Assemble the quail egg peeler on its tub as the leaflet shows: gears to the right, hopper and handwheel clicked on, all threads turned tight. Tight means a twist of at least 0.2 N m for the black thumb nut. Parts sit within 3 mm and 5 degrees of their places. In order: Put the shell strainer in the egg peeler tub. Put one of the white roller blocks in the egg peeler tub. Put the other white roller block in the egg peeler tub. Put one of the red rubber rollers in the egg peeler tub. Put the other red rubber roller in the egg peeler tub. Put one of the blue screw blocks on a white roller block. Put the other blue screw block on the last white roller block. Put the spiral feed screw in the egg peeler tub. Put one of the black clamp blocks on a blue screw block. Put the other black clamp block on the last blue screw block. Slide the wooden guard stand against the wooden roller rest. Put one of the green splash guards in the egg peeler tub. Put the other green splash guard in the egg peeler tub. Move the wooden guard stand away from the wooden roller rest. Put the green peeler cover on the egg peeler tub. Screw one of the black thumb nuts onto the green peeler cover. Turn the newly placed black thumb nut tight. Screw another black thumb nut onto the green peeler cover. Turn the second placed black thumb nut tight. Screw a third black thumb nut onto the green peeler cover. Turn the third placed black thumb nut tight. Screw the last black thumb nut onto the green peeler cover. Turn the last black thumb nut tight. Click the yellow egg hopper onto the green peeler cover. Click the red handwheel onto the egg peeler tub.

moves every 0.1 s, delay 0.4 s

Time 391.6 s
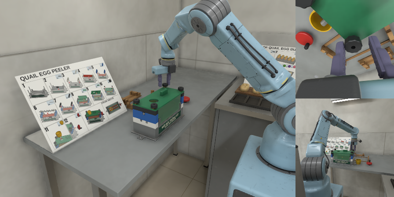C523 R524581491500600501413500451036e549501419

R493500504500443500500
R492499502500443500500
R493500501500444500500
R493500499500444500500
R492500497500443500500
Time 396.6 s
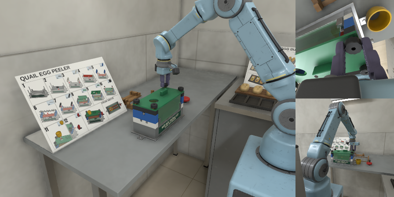C523 R519582487500600500579500562026e572491439

R503499504500558501500
R504499504500557501500
R505500503500557501500
R506500502500557500500
R506500500500557501500
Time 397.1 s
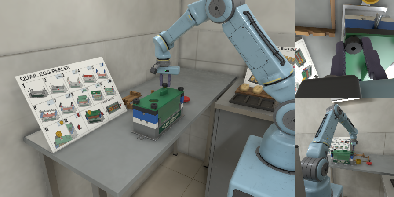C523 R519582491500600500592500460025e565493434

R506500499500556501500
R506500498500557500500
R506500497500557500500e488505487
R505500496500557501500
R505500495500557501500
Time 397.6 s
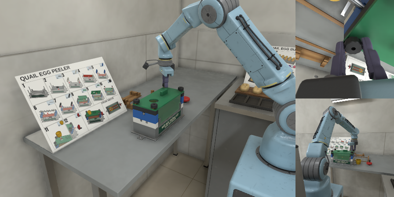C523 R521582493500600500509500400025e558496428

R503500496500542500500
R501500498500519500500
hold
hold
R500500499500500500510
